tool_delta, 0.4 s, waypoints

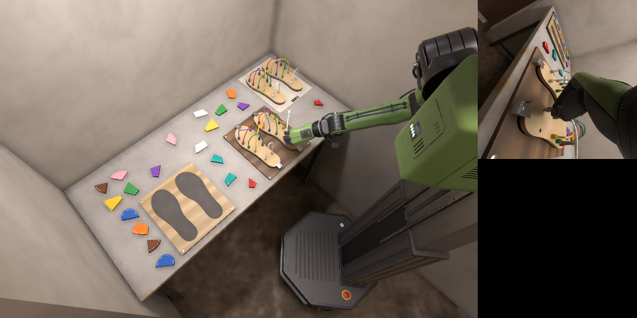R 214 1046 691, -38 79 49, -87 -13 -47, 0, tips 15 39 125, 17 54 126, 6 45 65, -10 42 58. Base. Camera 1105, 1 87 49, 100 -1 0

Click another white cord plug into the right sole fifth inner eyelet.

R499500500517521522500t501509497i502489496m500499501r500500500 B500500500
